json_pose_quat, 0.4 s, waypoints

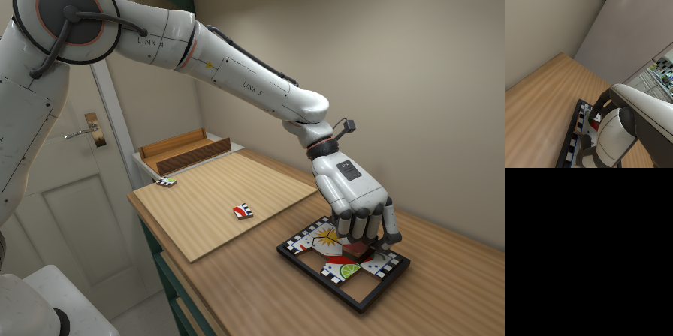R 588 -349 37, -1 -3 -100, -39 -92 3, 27, tips 23 33 155, 24 97 156, 9 64 89, -14 61 79, -31 59 72. Base. Camera 114 -495 455, 68 59 -44, 61 -78 -11
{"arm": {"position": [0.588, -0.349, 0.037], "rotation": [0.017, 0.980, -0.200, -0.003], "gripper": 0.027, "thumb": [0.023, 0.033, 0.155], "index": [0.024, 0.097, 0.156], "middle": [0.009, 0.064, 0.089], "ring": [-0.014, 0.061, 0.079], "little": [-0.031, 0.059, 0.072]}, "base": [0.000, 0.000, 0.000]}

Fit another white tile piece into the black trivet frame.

{"arm": {"position": [0.584, -0.351, 0.035], "gripper": 0.011, "thumb": [0.023, 0.038, 0.153], "index": [0.024, 0.091, 0.154], "middle": [0.009, 0.064, 0.090], "ring": [-0.014, 0.062, 0.079], "little": [-0.030, 0.059, 0.073]}}
